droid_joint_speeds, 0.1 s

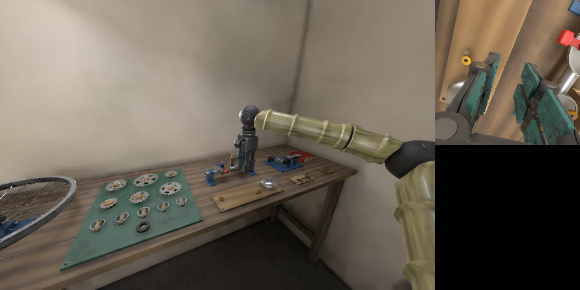R joints 121 52 78 102 111 98 -58, 708 -275 121, 1 0 -100, 96 29 1, 30. Torso joints 396. Base. Head -12 19. Camera 142 -20 436, 92 -20 -33, -21 -98 0

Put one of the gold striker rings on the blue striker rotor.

[-0.16, 0.42, 0.18, 0.38, -0.12, 0.05, -0.13, 0.74, 0.013, 0.000, 0.000, 0.00, 0.00, 0.00]
